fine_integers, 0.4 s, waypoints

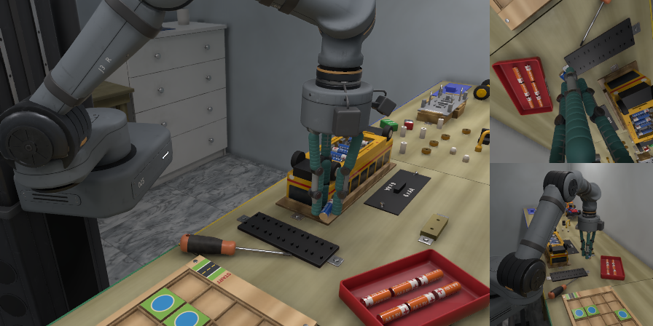R 498 -63 121, -1 -1 -100, -95 31 0, 22. Base. Camera 467 -644 461, -16 89 -42, 98 17 0
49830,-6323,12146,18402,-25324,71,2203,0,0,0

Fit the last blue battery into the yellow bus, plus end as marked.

51864,5203,15146,23378,-20705,80,2,28,67,-1
